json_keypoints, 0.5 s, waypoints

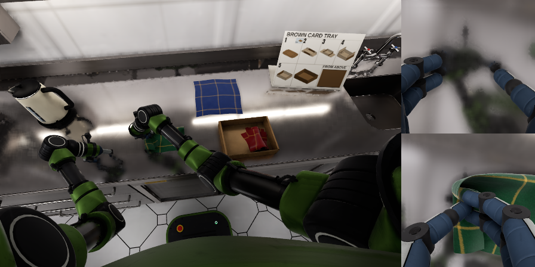R 564 199 48, 25 2 -97, 27 -96 5, 0, tips 0 -5 145, 12 3 147, -12 2 147. L 490 412 24, 17 1 -98, 9 -100 0, 58, tips 0 38 146, 12 -37 146, -12 -36 146. Base. Camera 99 -7 847, 48 -7 -88, -15 -99 0
{"right": {"points": [533.3, 196.5, 164.5, 560.9, 208.9, 48.0, 566.3, 189.6, 48.9], "thumb": [0.0, -4.9, 145.0], "index": [11.5, 2.7, 146.9], "middle": [-11.5, 1.8, 146.6]}, "left": {"points": [469.0, 410.7, 142.2, 493.1, 373.6, 24.1, 486.3, 450.8, 23.9], "thumb": [0.0, 38.0, 145.6], "index": [11.5, -36.8, 146.4], "middle": [-11.5, -36.4, 146.4]}, "base": [0.0, 0.0, 0.000]}

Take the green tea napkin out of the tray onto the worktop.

{"right": {"points": [546.2, 211.3, 203.7, 568.1, 224.8, 86.1, 567.2, 204.8, 85.3], "thumb": [0.0, 25.0, 125.0], "index": [11.5, -21.7, 132.4], "middle": [-11.5, -22.5, 132.6]}, "left": {"points": [469.3, 409.9, 152.4, 495.8, 373.5, 34.5, 488.3, 450.9, 34.6], "thumb": [0.0, 38.3, 145.6], "index": [11.5, -36.6, 146.4], "middle": [-11.5, -36.7, 146.4]}}
